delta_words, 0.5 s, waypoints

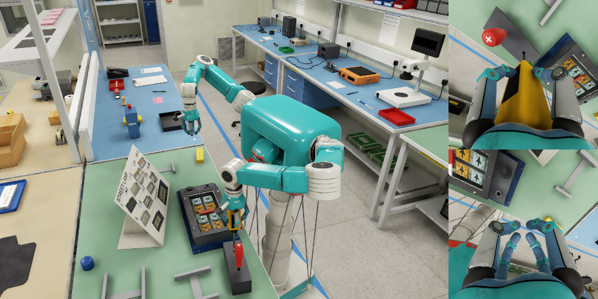R -175 762 1389, 0 100 0, 4 0 100, 17, tips 0 -15 123, 16 0 123, 0 15 123, -15 0 123. L 15 834 863, 1 100 0, -98 1 -17, 35, tips 0 26 122, 24 0 122, 0 -23 122, -24 0 122. Base. Camera 1071, -1 53 85, 100 3 0

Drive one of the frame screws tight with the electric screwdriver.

R right 0 open 1i500500499m500500500r500500500 L up 19 tipaway 0 close 15t500471482i459500469m500539470r541500470 B500500500
